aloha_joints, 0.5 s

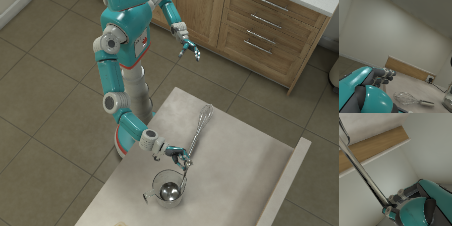R joints 51 44 -18 51 101 -22 -152, 522 -378 1160, 84 -55 0, 54 83 -10, 0, tips 10 24 82, 15 33 83, 4 32 83, -6 26 39, -14 26 35. L joints -29 46 -12 131 40 4 70, 260 86 1076, 31 -94 -12, -95 -29 -13, 63, tips 10 8 81, 14 -69 82, 3 -70 83, -8 -70 80, -19 -69 68. Torso joints 502. Camera 718 -771 2390, -26 39 -88, 85 53 -1
[-0.504, 0.810, -0.208, 2.288, 0.703, 0.070, 1.218, 1.00, 0.010, 0.008, 0.081, 0.014, -0.069, 0.082, 0.003, -0.070, 0.083, -0.008, -0.070, 0.080, -0.019, -0.069, 0.068, 0.885, 0.764, -0.322, 0.893, 1.765, -0.386, -2.655, 0.00, 0.010, 0.024, 0.082, 0.015, 0.033, 0.083, 0.004, 0.032, 0.083, -0.006, 0.026, 0.039, -0.014, 0.026, 0.035, 0.502]

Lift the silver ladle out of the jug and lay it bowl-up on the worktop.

[-0.504, 0.811, -0.208, 2.287, 0.704, 0.070, 1.218, 1.00, 0.010, 0.008, 0.081, 0.014, -0.069, 0.082, 0.003, -0.070, 0.083, -0.008, -0.070, 0.080, -0.019, -0.069, 0.068, 0.936, 0.916, -0.264, 0.988, 1.801, -0.470, -2.429, 0.00, 0.013, 0.046, 0.071, 0.012, 0.021, 0.078, 0.003, 0.024, 0.076, -0.007, 0.026, 0.038, -0.014, 0.026, 0.034, 0.503]
